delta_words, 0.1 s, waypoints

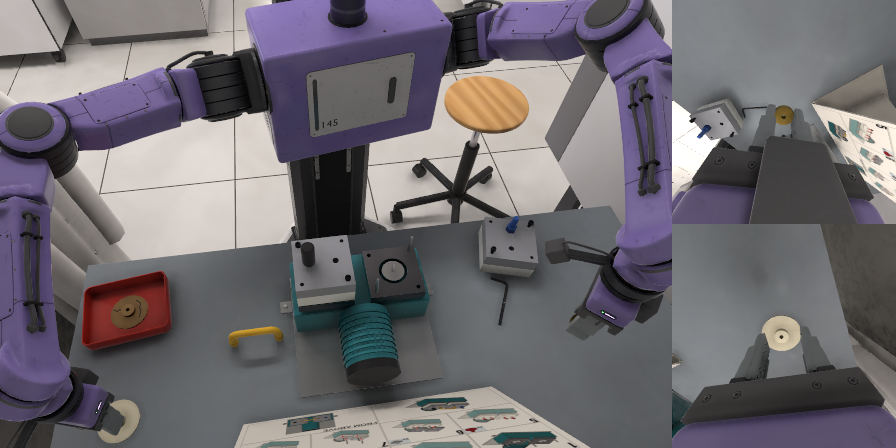R -373 755 167, 0 100 -1, -99 0 15, 45. L 353 627 275, 0 100 1, -59 0 -81, 25. Base. Camera 807, -1 81 58, 100 1 0

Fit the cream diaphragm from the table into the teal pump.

R right 8 down 3 away 11 tipaway 0 L right 0 tipaway 0 close 25 B500500500
